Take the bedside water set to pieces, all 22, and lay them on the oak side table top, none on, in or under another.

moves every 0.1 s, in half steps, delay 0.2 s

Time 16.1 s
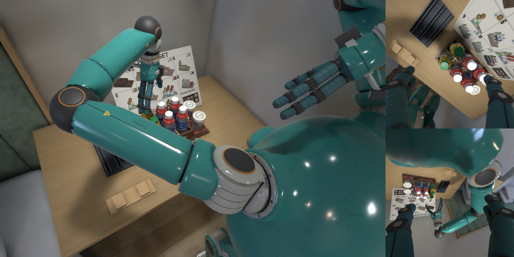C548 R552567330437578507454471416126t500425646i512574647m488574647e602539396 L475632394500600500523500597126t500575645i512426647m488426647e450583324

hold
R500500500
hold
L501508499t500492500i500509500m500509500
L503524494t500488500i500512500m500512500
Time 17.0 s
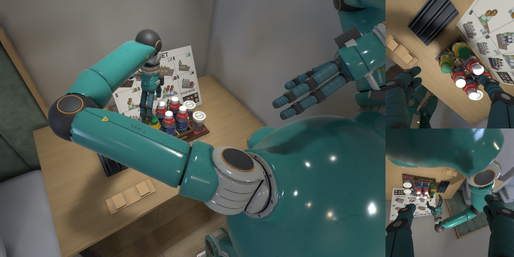C548 R552567330437578507454471416126t500425646i512574647m488574647e602539396 L475640392500600500521500598107t500563646i512439647m488439647e449586323

L501522493t500494500i500511500m500511500
L500508497t500494500i500511500m500511500
Lt500493500i500511500m500511500
Lt500492500i500511500m500511500
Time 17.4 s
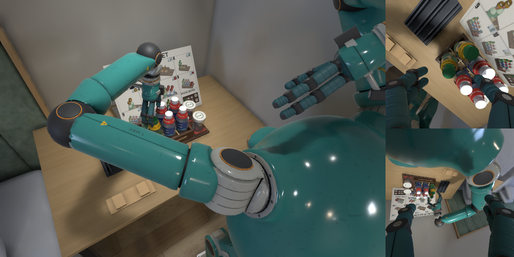C548 R552567330437578507454471416126t500425646i512574647m488574647e602539396 L476647390500600500521500598086t500555646i512452647m488452647e448589321

Lt500491500i500505500m500505500
Lt500491500i500505500m500505500
Lt500491500i500504500m500504500
Lt500490500
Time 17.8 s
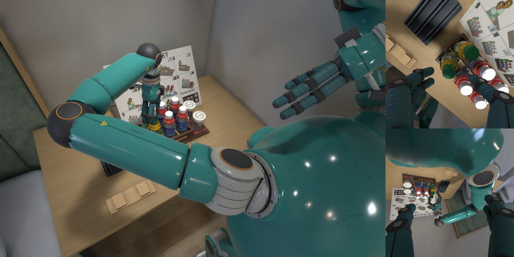C548 R552567330437578507454471416126t500425646i512574647m488574647e602539396 L476647390500600500521500598066t500545646i512463647m488463647e448589321

L500504500t500496499i500505499m500505499
L500518500t500497500i500501500m500501500
L500532500501500501500t500496499i500503499m500503499
L501542501t500498500i500499500m500499500
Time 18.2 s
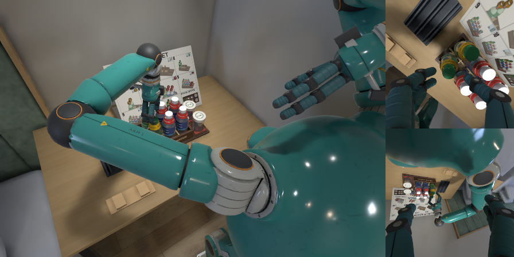C548 R552567330437578507454471416126t500425646i512574647m488574647e602539396 L476648390500600500521500598052t500536646i512467647m488467647e448589321

L500546500
L500540500
L500526500
L501512501
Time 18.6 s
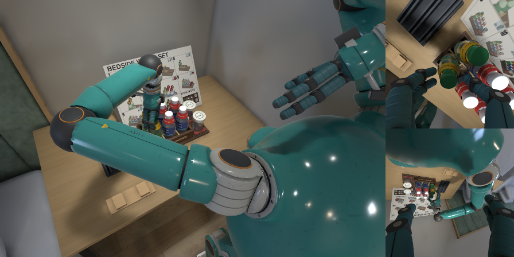C548 R552567330437578507454471416126t500425646i512574647m488574647e602539396 L476657390500600500521500598050t500534646i512467646m488467646e448593321

L500504500
hold
Lt500495500i500505500m500505500
Li500503500m500503500
Lt500496499i500503500m500503500
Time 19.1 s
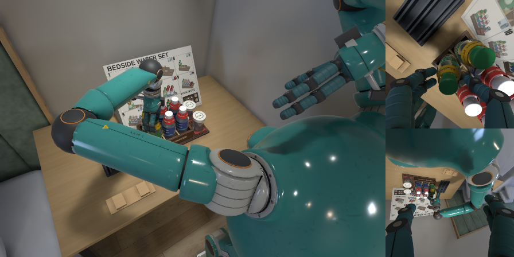C548 R552567330437578507454471416126t500425646i512574647m488574647e602539396 L476660390500600500521500598050t500534646i512467646m488467646e448594321

Lt500496500i500503500m500503500
Lt500495500i500505500m500505500
Li500505500m500505500
Lt500501500i500505500m500499500
